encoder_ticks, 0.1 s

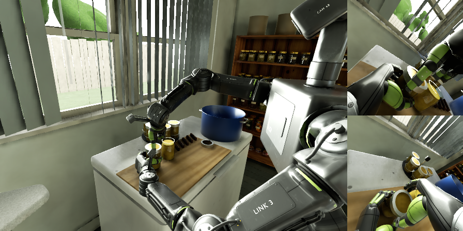R joints 97 16 -112 85 75 -99 139, 529 -138 112, -1 0 -100, 33 -95 0, 85, tips 15 -3 124, 24 97 125, 7 97 125, -10 40 63, -22 40 58. L joints 42 11 -60 65 123 -24 -4, 530 -138 64, -25 -94 -21, -97 26 0, 60, tips 15 -9 124, 21 -84 125, 4 -85 125, -13 -85 122, -28 -81 109. Torso joints 465. Base. Camera 309 562 527, 18 -92 -34, -98 -20 4
3152,2233,773,3019,2897,924,3634,85,15,-3,124,24,97,125,7,97,125,-10,40,63,-22,40,58,2522,2176,1368,2782,3449,1779,2007,60,15,-9,124,21,-84,125,4,-85,125,-13,-85,122,-28,-81,109,465,0,0,2048

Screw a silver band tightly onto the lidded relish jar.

3181,2312,745,3160,2777,1051,3450,85,15,-3,124,24,97,125,7,97,125,-10,40,65,-21,39,58,2522,2176,1368,2782,3449,1778,2007,45,16,-47,116,21,-65,123,5,-72,123,-13,-80,122,-28,-80,109,465,0,0,2048
